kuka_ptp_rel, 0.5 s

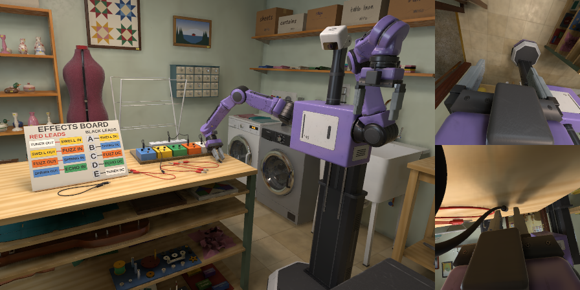R joints 124 49 -38 73 61 -104 44, 308 -542 888, -2 75 -67, -100 -3 0, 27. L joints 170 -20 -47 93 59 -115 -6, 383 394 1304, 0 0 -100, 0 -100 0, 94. Torso joints 774. Base. Camera 1180 858 1413, -50 -82 -26, -86 51 3

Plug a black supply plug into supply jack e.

R: PTP_REL {A1 -0.19, A2 0.30, A3 0.14, A4 -0.45, A5 -0.04, A6 -0.24, A7 0.13}
R: GRIP(11.7)
L: PTP_REL {A1 0.08, A2 -0.05, A3 -0.01, A4 0.07, A5 -0.01, A6 -0.01, A7 -0.02}
